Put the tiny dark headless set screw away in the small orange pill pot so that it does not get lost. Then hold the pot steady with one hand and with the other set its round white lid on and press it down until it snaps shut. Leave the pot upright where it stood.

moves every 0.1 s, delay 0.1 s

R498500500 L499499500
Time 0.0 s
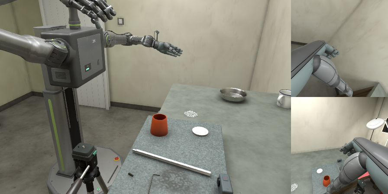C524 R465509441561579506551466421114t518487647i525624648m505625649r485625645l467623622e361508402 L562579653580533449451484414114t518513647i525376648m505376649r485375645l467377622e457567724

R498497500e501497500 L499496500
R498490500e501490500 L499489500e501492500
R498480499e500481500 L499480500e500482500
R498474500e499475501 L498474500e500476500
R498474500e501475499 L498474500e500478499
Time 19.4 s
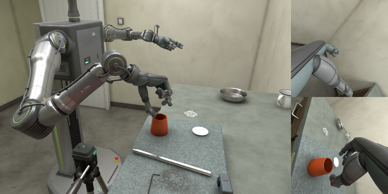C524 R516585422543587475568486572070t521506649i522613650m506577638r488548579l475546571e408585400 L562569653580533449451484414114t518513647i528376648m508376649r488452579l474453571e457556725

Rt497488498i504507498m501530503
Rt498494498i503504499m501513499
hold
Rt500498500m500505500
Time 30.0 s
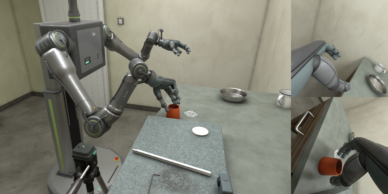C524 R531605473547582467558500581077t518508648i528603649m507603649r488549571l474548564e446625459 L566573611557552437423508437089t518499648i528392649m507392649r488452579l474453571e485607683

R511470473510510507500r500501504l500500504 L496502433512516501500m500499500
R519476458512512509500r500500503 L495502433512516501500i500499500m500499500r500500501l500500501
R525482448513513509500 L494502433511516501500i500499500m500499500
R527484443512513509500r500500502l501500502 L493502433510517500500
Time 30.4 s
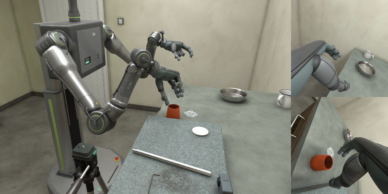C524 R534595467538588470566497575087t517503648i528608649m507608649r488548577l474547569e452613447 L565575588545562436412516454086t518496648i528393649m507392649r488452579l475453571e494618652

R528486441512513509500 L493502434509517500500
R528487441511513509500r500500501 L492503435508518501500
R528488441511514509500 L493503435508518501500
R528490442511514509500 L493504435507519502500
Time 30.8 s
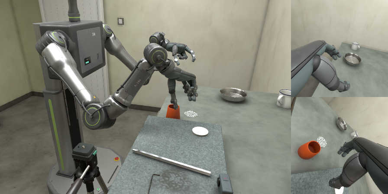C524 R543590447523595479577496564087t517503648i528608649m507608649r488548579l475547571e455598432 L562577565531570436405519475086t518496648i528392649m507392649r488452579l474453571e497621624

R526492446512514509500 L493506436506519502500
R523496451512513510500 L493507436505520502500
R517505464511512509500 L493508437503520503500
R512514476509510508500 L493509437503521503500
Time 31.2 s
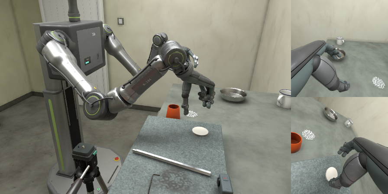C524 R552588428508599491587497550087t517503648i528608649m507608649r488548579l475547571e459583425 L560579542515576437402518498086t518496648i528392649m507392649r488452579l474453571e496619603

R506521488506506505500 L493511439502522504500
R502522496 L494514440501522504500
R500516501500501500500 L495517443500522505500
L496519445499522506500
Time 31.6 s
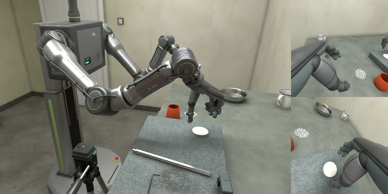C524 R554594422500600501591500542087t517503648i528608649m507608649r488548579l475547571e461580425 L556583520495579438404513525086t518496648i528392649m507392649r488452579l474453571e495615590

L497521449499521506500
L497524452498521506500
L498527456497521507500
L499528460496521508500
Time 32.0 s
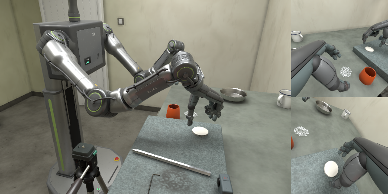C524 R555596422500600500591500541087t517503648i528608649m507608649r488548579l475547571e460581426 L554591501474578443413507549086t518496648i528392649m507392649r488452579l474453571e496610582

L499529465496520508500
L499529469495519508500
L498529474495518508500
L498526479495517508500
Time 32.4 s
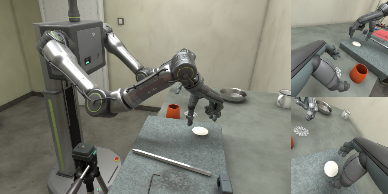C524 R555596422500600500591500541087t517503648i528608649m507608649r488548579l475547571e460582426 L552601488452572450428501570086t518496648i528392649m507392649r488452579l474453571e500604579

L498521486495513507500
L498515492496509506500
L499509497
hold
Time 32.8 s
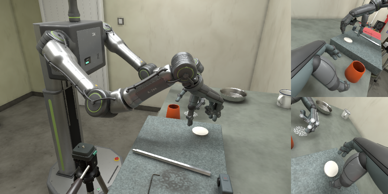C524 R555596422500600500591500541087t517503648i528608649m507608649r488548579l475547571e460582426 L550608481439565456441500581086t518496648i528392649m507392649r488452579l474453571e504597576

L499500502500500500500
hold
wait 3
L499498503
R500498503
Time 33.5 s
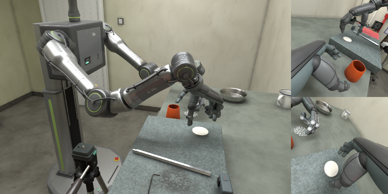C524 R555596422500600500591500541087t517503648i528608649m507608649r488548579l475547571e460582426 L550609481436564457443500582086t518496648i528392649m507392649r488452579l474453571e505596576

L498498503
hold
hold
hold
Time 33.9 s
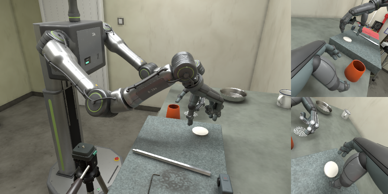C524 R555596422500600500591500541087t517503648i528608649m507608649r488548579l475547571e461581426 L550609481436564457443500582086t518496648i528392649m507392649r488452579l474453571e505596576

R498501501t500502500i500497500m501498500
R498504501t500505500i500494500m501494500
R498506501t500508500i500491500m500491500
R499507501t500510500i500490500m500489500
R499506501t500511500i500490500m500490500
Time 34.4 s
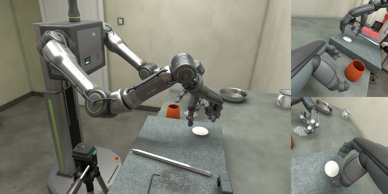C524 R555597422500600500591500541080t518506648i528604649m508604649r488548579l475547571e460582426 L550609481436564457443500582086t518496648i528392649m507392649r488452579l474453571e505596576

R499507501t500509500i500495500m500495500
R498506502t500503500i500496500m500496500
R498507502t500502500
R498506501t500503500i500497500m500496499r500500499l500500499
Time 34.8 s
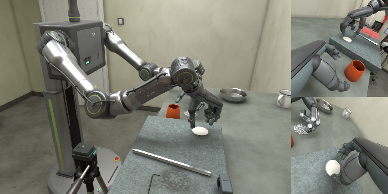C524 R555600422500600500591500541058t518518648i528594649m508594650r488548579l475547571e460584426 L550609481436564457443500582086t518496648i528392649m507392649r488452579l474453571e504596576

R499506501t500500499i500499500m500500499r500500499l500499500
R499506501t500501500r500499500l500499500
R499505502r500500501l501500500
R499505502
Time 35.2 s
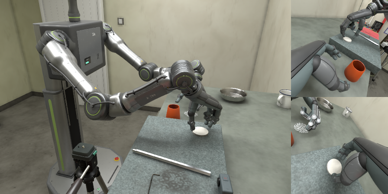C524 R554603422500600500591500541055t518519648i528592649m508592649r488548578l474546571e459585427 L550609481436564457443500582086t518496648i528392649m507392649r488452579l474453571e505596576

R499504501
R499504501
R499504501
hold
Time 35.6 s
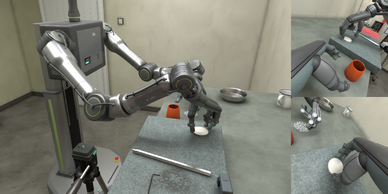C524 R554605422500600500591500541055t518519648i528592649m508592649r488548579l475546571e458586427 L550609481436564457443500582086t518496648i528392649m507392649r488452579l474453571e505596576

hold
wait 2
Rt500504500i500496500m500497501
Rt500505500i500495500m500496501
Rt500505500i500495500m500496500
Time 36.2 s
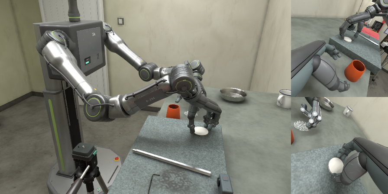C524 R554606422500600500591500541055t518519648i528592649m508592649r488548579l475546571e458587427 L550609481436564457443500582086t518496648i528392649m507392649r488452579l474453571e505596576

Rt500505500i500495500m500494500
Rt500505500i500495500m500494500
Rt500505500i500495500
Rt500505500i500495500m500501500
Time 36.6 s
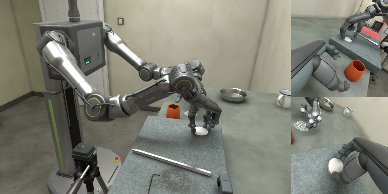C524 R554606422500600500591500541042t518525648i528585649m508586649r488548579l475546571e458587427 L550609481436564457443500582086t518496648i528392649m507392649r488452579l474453571e505596576

Rt500500499i500495500
Ri500494500
Rt500504499i500498499m500497499r500500499
Rt501509499i499497499m500495499r500500498l500500499
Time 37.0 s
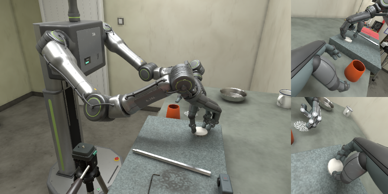C524 R554606422500600500591500541040t518525648i529581650m508587649r488548579l475546571e458587427 L550609481436564457443500582086t518496648i528392649m507392649r488452579l474453571e505596576

Rt501514498i499496498m500493498r500500496l500500497
Rt501514498i499495499
Rr500500496l501501497
Rr500500497l501501497
